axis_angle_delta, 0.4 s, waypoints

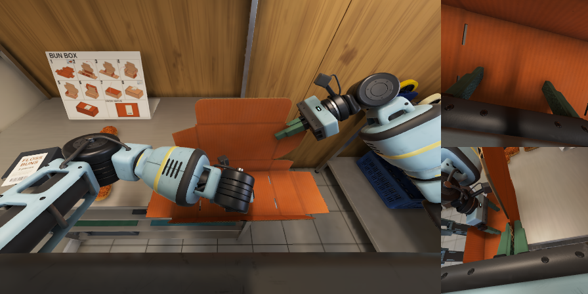R 484 -167 1017, -5 81 -58, 100 3 -4, 3. L 378 -27 837, 33 0 -94, 1 -100 0, 105. Base. Head 0 50. Camera 187 0 1314, 64 0 -77, 0 -100 0

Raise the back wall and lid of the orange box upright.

right position: 0.1 0.2 0.0; rotation: -0.11 -0.94 -0.31 0.4; gripper: 0.0
left position: 0.2 0.7 1.2; gripper: 7.9
head: 0.2 0.0
